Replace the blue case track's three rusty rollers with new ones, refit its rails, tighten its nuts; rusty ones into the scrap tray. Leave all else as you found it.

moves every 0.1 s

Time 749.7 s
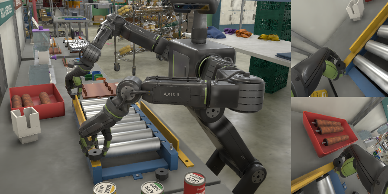C519 R422610580500600500416500554018t516524624i514570625m506544563r490542556l478541551e465539637 L465611448501600501600499496018t517475624i517430625m507455563r490457556l478458551e565563438

hold
hold
hold
R501499501500517500500 Lt496480494i502523493
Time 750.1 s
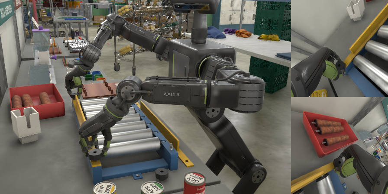C519 R422610579500600500416500554018t515524624i514570625m506544563r490543556l478541551e465539637 L465611448501600501600499497018t517475624i517430625m507455563r490457556l478458551e565562438

R501499501500533501500 Lt499495499i500506499
R501499501501539501500 Lt500502500i500499500
R501498501501539500500e496506469 Lt500503500i501497500
R501498501500540500500 Lt499507500i501494500m500500501r500501501l500500501
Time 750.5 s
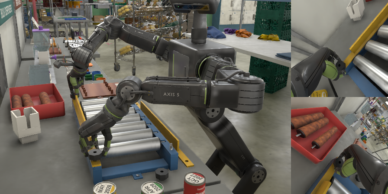C519 R422610579500600500455500589018t514524624i514570625m506544563r490543556l478541551e463541625 L465611448501600501600499496022t518478624i516427626m507455563r490457556l478458551e565563438

R502498501500540501500 Lt498509500i500491500m500501505r500502504l500501504
R502498501500539501500e497509473 Li499494500m500502507r500501503l501503504
R502498501500539500500e500505473 Lt499503500i499498500m500502508r500502506l500501504
R502498500500539500500 Lt499500500i499501500m499500506r500500504l500500502
